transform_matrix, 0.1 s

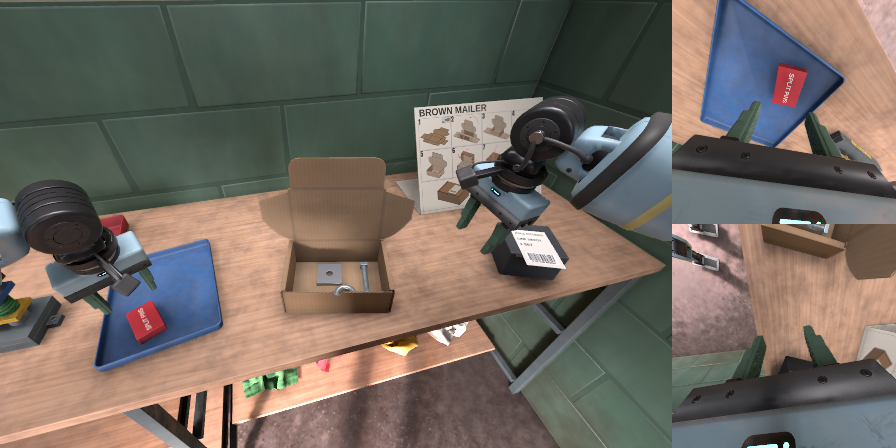R 559 -256 175, 9 11 -99, 90 41 13, 54. L 480 371 103, 16 15 -98, -68 73 0, 62. Base. Head 0 40. Camera 172 0 526, 77 0 -64, 0 -100 0
right matrix: -0.417 0.904 0.095 0.559 0.907 0.408 0.106 -0.256 0.057 0.130 -0.990 0.175; gripper: 0.054
left matrix: -0.715 -0.681 0.160 0.480 -0.665 0.733 0.145 0.371 -0.216 -0.003 -0.976 0.103; gripper: 0.062
base: 0.000 0.000 0.000
head: 0.001 0.699

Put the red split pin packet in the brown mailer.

right matrix: -0.417 0.904 0.095 0.559 0.907 0.408 0.106 -0.255 0.057 0.130 -0.990 0.175
left matrix: -0.712 -0.684 0.159 0.480 -0.668 0.730 0.146 0.372 -0.216 -0.003 -0.976 0.095
head: 0.003 0.699
